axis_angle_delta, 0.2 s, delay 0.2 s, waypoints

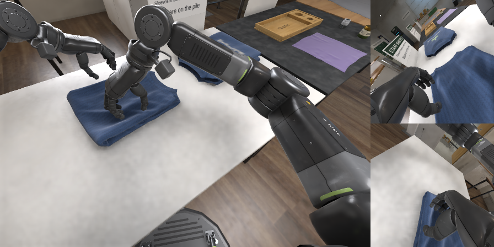R 451 87 108, 0 -2 -100, -26 97 -2, 48, tips 15 16 124, 21 78 125, 4 78 126, -13 79 121, -28 80 109. L 641 189 108, 11 -9 -99, -56 82 -14, 48, tips 15 -15 124, 21 -78 125, 4 -79 125, -13 -79 122, -28 -81 109. Base. Head -9 46. Camera 157 -11 448, 56 -11 -82, -15 -99 3

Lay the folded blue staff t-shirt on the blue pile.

right position: -0.9 7.2 -1.0; rotation: -0.02 0.02 1.00 3.5; gripper: 4.8; thumb: 0.0 0.0 0.0; index: 0.0 0.0 0.0; middle: 0.0 0.0 0.0; ring: 0.0 0.0 0.0; little: 0.0 0.0 0.0
left position: -1.8 8.4 -1.0; rotation: 0.53 0.84 -0.12 3.0; gripper: 4.9; thumb: 0.0 0.0 0.0; index: 0.0 0.0 0.0; middle: 0.0 0.0 0.0; ring: 0.0 0.1 0.0; little: 0.0 0.0 0.0
base: 0.0 0.0 0.0
head: -0.1 0.0
